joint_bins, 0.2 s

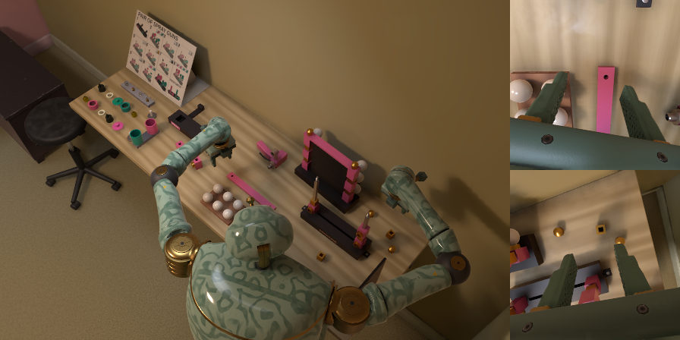R joints 100 54 -83 101 115 -114 -68, 547 -316 240, 23 -13 -96, -49 -87 0, 43. L joints 88 43 -83 65 109 -102 -73, 610 373 127, 6 8 -99, 81 -59 0, 60. Torso joints 298. Base. Camera -411 -201 1641, 54 23 -81, 35 -94 -3

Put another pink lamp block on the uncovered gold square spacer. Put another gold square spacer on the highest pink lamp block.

108 124 129 109 117 145 110 100 120 140 130 128 98 149 105 140 128 128 128 128
